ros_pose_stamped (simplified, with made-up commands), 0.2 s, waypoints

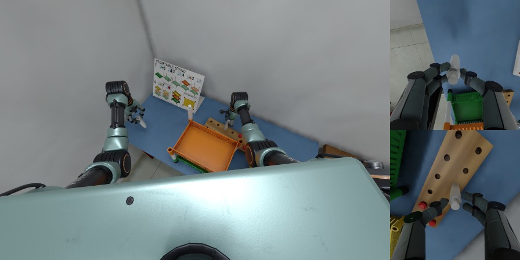R 540 -284 133, 0 0 -100, 100 -6 0, 27, tips 0 -23 146, 12 22 147, -12 22 146. L 558 278 245, 1 0 -100, 69 -73 0, 13, tips 0 15 144, 12 -16 146, -12 -14 146. Base. Camera 118 -7 899, 45 -5 -89, -11 -99 0
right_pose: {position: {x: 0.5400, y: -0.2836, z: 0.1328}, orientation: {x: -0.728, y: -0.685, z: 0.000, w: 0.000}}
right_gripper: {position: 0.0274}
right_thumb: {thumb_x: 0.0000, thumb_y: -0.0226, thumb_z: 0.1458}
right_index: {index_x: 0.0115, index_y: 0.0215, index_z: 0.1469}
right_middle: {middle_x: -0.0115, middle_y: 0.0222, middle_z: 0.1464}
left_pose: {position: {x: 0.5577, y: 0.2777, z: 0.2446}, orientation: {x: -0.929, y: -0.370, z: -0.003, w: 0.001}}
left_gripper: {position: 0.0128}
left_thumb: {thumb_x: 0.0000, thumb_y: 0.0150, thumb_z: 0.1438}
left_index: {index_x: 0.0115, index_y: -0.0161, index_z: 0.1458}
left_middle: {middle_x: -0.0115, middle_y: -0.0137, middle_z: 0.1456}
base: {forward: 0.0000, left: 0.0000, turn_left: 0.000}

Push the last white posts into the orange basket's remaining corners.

right_pose: {position: {x: 0.5401, y: -0.2835, z: 0.1207}, orientation: {x: -0.728, y: -0.686, z: -0.001, w: -0.001}}
right_gripper: {position: 0.0181}
right_thumb: {thumb_x: 0.0000, thumb_y: -0.0196, thumb_z: 0.1448}
right_index: {index_x: 0.0115, index_y: 0.0185, index_z: 0.1459}
right_middle: {middle_x: -0.0115, middle_y: 0.0202, middle_z: 0.1464}
left_pose: {position: {x: 0.5574, y: 0.2776, z: 0.2448}, orientation: {x: -0.929, y: -0.370, z: -0.003, w: 0.001}}
left_gripper: {position: 0.0000}
left_thumb: {thumb_x: 0.0000, thumb_y: -0.0111, thumb_z: 0.1298}
left_index: {index_x: 0.0115, index_y: 0.0098, index_z: 0.1329}
left_middle: {middle_x: -0.0115, middle_y: 0.0068, middle_z: 0.1364}
